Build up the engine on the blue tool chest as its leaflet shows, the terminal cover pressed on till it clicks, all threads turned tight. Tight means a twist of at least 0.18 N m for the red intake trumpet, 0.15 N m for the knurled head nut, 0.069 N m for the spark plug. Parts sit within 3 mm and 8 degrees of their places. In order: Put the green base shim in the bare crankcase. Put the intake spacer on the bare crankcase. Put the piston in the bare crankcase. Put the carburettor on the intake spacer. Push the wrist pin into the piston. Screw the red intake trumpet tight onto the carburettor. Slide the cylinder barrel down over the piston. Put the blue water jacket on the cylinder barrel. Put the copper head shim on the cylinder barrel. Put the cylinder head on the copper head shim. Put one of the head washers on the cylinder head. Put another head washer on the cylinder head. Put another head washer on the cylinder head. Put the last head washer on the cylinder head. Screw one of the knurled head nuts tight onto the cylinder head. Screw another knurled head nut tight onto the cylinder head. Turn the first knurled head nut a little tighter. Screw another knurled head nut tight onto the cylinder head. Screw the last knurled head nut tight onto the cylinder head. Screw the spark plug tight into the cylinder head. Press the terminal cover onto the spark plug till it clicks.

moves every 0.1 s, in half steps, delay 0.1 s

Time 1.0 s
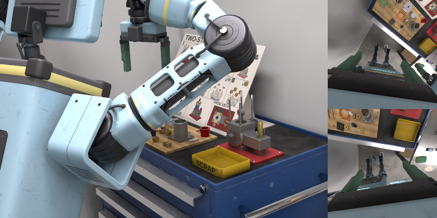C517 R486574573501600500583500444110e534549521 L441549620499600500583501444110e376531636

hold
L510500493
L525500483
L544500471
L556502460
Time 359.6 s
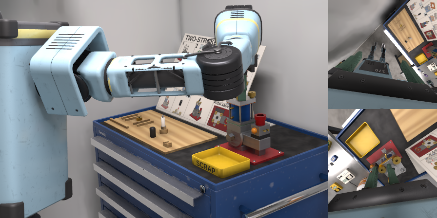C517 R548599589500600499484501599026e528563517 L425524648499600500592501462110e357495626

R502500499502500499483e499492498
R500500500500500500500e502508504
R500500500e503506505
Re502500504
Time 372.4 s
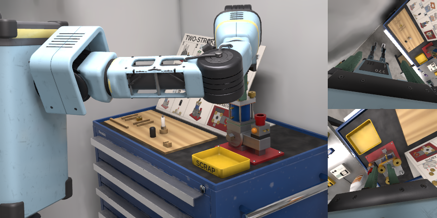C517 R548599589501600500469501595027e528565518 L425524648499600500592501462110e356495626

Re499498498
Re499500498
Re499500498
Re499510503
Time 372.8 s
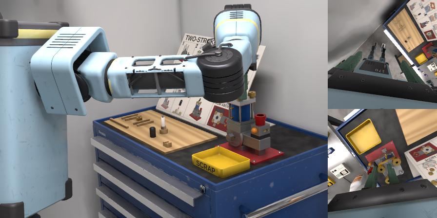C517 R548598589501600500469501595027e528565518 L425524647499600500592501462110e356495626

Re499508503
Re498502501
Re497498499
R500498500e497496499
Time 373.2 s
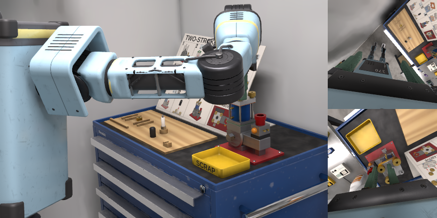C517 R548598589501600500469501595027e528566518 L425524648499600500592501462110e356495626

hold
hold
hold
hold
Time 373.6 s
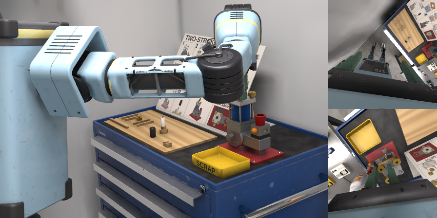C517 R548598589501600500470501595027e528565518 L425524648499600500592501462110e357495626

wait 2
R502500499
R501500497
R499500498500502500500
hold
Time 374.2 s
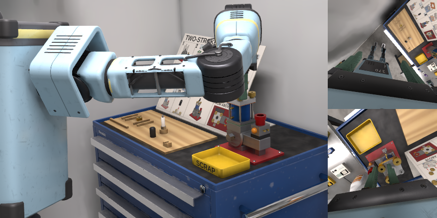C517 R548598589501600499470501595027e528565518 L426524648499600500592501462110e357495626

hold
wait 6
R502504499
hold
hold
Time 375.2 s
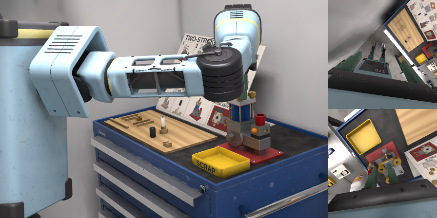C517 R548599589501600500470501595027e528564518 L425524648499600500592501462110e357495626

hold
R499480498
R498462501e506530521
R496464504500496500500e507528523
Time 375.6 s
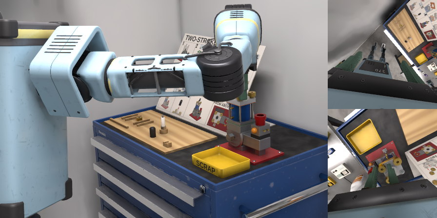C517 R548597589501600500470501595027e528565518 L425524648499600500592501462110e357495626

R492474511500494500500e506514521
R490480512500494500500e505502518
R488482515500490500500e505494518
R469492531500478500500e506498526
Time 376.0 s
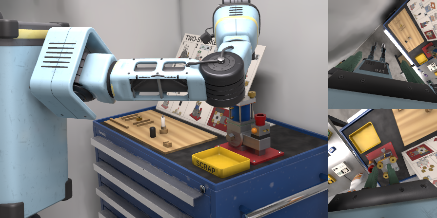C517 R547591590501600500467500594027e529568523 L426524648499600500592501462110e357495626

R448508553498466501500e510510546
R437512570500456500500e510512560
R431516576500452500500e508512565
R428518575500450500500e506514573
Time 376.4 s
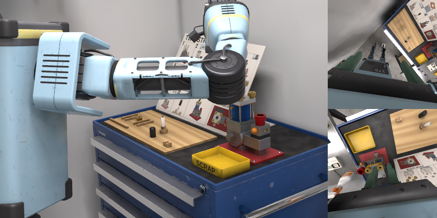C517 R537591601501600500446501584027e531569532 L426524647499600500592501462110e357495626

R426518576500450500500e503510572
R427518577501450502500e500498572
R429516576501450502500e498486571
R429516576500448500500e493478571
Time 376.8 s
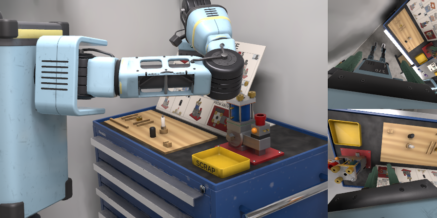C517 R521595617501600500419501558027e532571548 L426524648499600500592501462110e357495626

R429516576502448499500e490476573
R430520574503450501500e484488575
R432528573501450502500e480504580
R432532575500450500500
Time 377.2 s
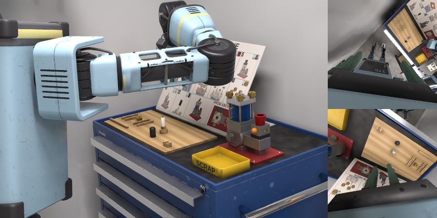C517 R506599633501600500403501523027e529567564 L425524648499600500592501462110e357495626

R432538570500452500500
R433546567500454500500
R437550566503456501503
R440558564503456501500
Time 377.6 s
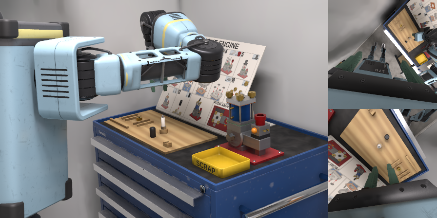C517 R491607649501600500401501486027e522570582 L425524648499600500592501462110e357495626

R443560560500458500500
R448556556500462500500
R455548548502468499500
R469536531502478499500
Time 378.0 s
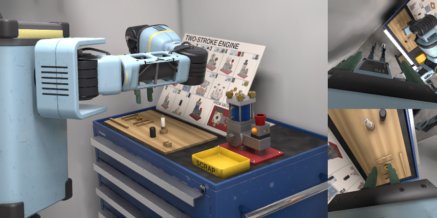C517 R479619662501600500410501456030e513575595 L426524648499600500592501462110e357495626

R482526518501488502500
R493522508501494502500
R497522504
hold
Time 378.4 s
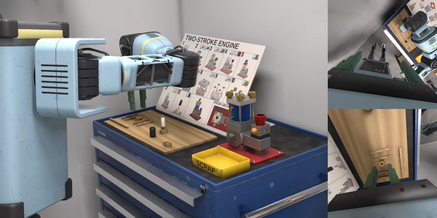C517 R474626667501600500416501445030e509578599 L425524647499600500592501462110e357495626

R500504500
hold
hold
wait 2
R501496502
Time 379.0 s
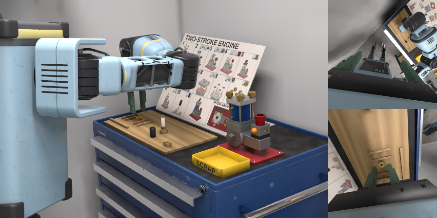C517 R474628667501600501416501445030e509579599 L425524647499600500592501462110e357495626

hold
hold
hold
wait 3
R502514499
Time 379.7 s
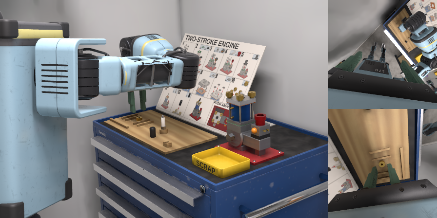C517 R474627668501600501416501445030e509579599 L425524648499600500592501462110e357495626

R504528498502498499500
R504534500
R503530501500500500500
R500522500
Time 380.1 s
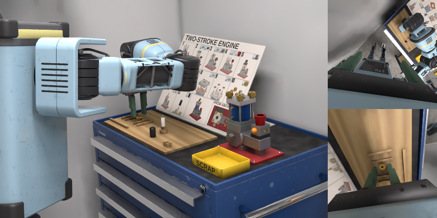C517 R474632668501600501417502445030e509581599 L425524648499600500592501462110e357495626

R498514501
hold
hold
R502500499500500500479
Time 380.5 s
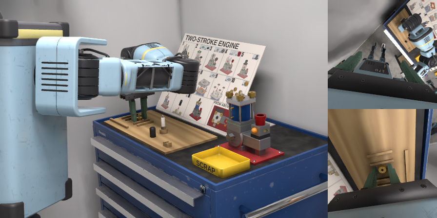C517 R474636668501600501417501445030e509583599 L425524648499600500592501462110e357495626

hold
hold
hold
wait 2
R500482500
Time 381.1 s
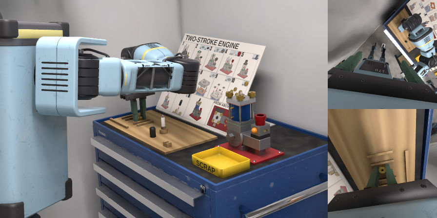C517 R474636668501600501417501445019e509583599 L425524648499600500592501462110e357495626

R502462499500498500500
R514454488500490500500
R533460472500480500500
R552462456500468500500
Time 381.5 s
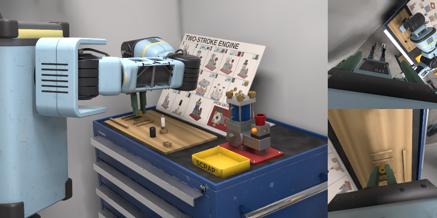C517 R476629667501600501418501442019e510580598 L425524648499600500592501462110e357495626

R566460444500458500500
R574458438498452501500
R576458437497452499500
R576456437499452498500
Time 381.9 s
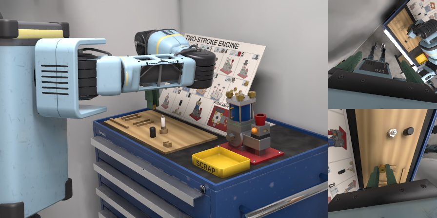C517 R489621655501600501439501421019e520575585 L426524648499600500592501462110e357495626

R574458438500452500500
R574458438498452501500
R576458437497452499500
R577456439499450498500
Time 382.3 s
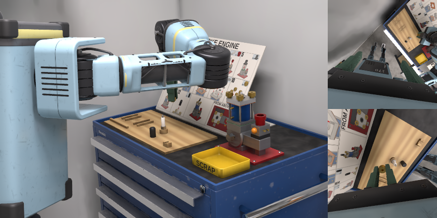C517 R505611642500600501471501404019e528571569 L425524648499600500592501462110e356495626

R574458438498452501500e515476432
R574458438498452501500
R576458437499452498500
R576458437499450498500
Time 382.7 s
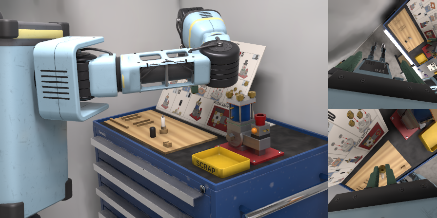C517 R522602628500600501507501400019e531566554 L425524648499600500592501462110e357495626

R575458440499452498500
R576462437499452498500
R576466437498452501500
R565474447498458501500
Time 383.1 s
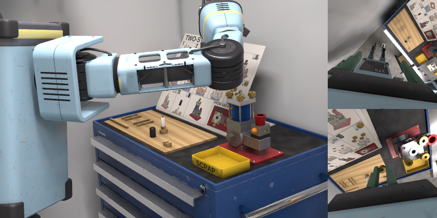C517 R538593614501600501543501410019e532564542 L425524648499600500592501462110e357495626

R553484458499468498500
R536498470499478498500
R520512483499488498500
R510522493500494500500
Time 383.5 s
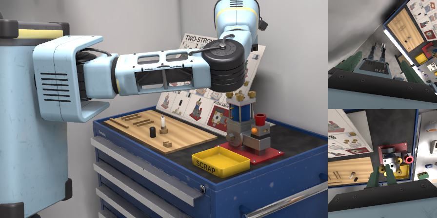C517 R550589604500600500564500423019e531564536 L426524647499600500592501462110e357495626

R501522497500498500500
R500514500
hold
hold
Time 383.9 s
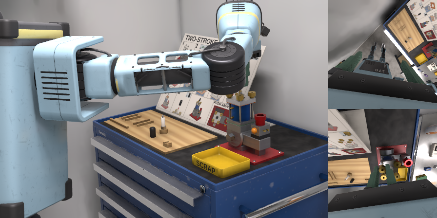C517 R551594604501600500566500425019e531565534 L426524648499600500592501462110e357495626

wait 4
R500502500
R500506500
R500510500
R501510502
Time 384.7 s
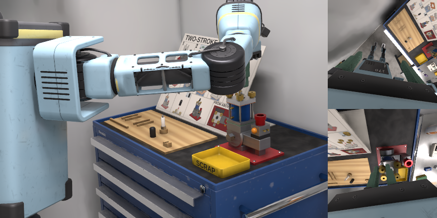C517 R551594604500600500566500425019e531565534 L425524648499600500592501462110e357495626

R501508502
R500508500
R500508500
R500508500
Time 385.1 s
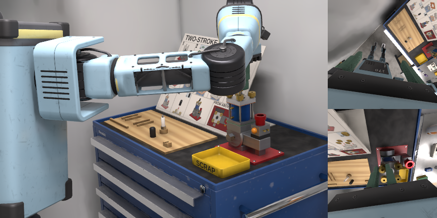C517 R551596604500600500566500425019e531565533 L425524648499600500592501462110e357495626

R500506500
R500506500
R500504500
hold
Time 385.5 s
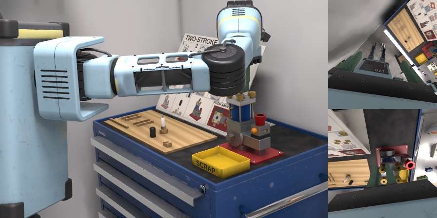C517 R552598604500600500566500424019e531566533 L426524647499600500592501462110e357495626

hold
R498502501500546500500
R498504501501590502500
R498504501501606502500
R498504501500610500500e499494498
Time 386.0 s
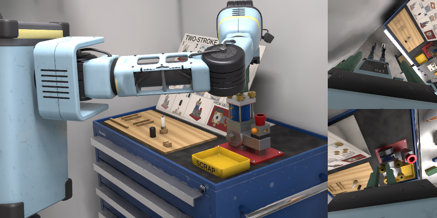C517 R552598604500600500538500407019e531566533 L426524647499600500592501462110e357495626

R499504503500610500500
R499504503501610502500
R499504503501610502500
R499504503500608500500
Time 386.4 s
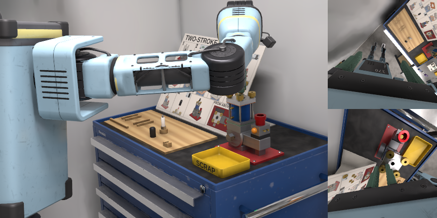C517 R552598603500600500458500409019e531565533 L425524647499600500592501462110e357495626

R499504503500608500500
R499504503500610500500
R499504503500610500500
R501504502500610500500
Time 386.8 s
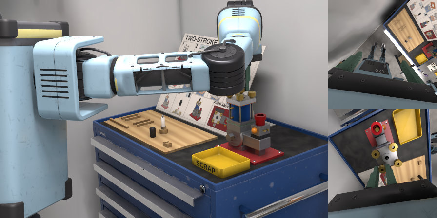C517 R551598603500600500405500468019e531565533 L425524647499600500592501462110e357495626

R501504502500610500500
R501504502502610499500
R501504502502608499500e500494496
R501504502500610500500
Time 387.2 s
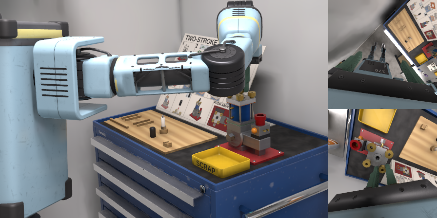C517 R551598603500600500412500547019e531566533 L425524647499600500592501462110e356495626

R501504502500610500500
R501504502500610500500
R501504502500610500500
R501504502500610500500
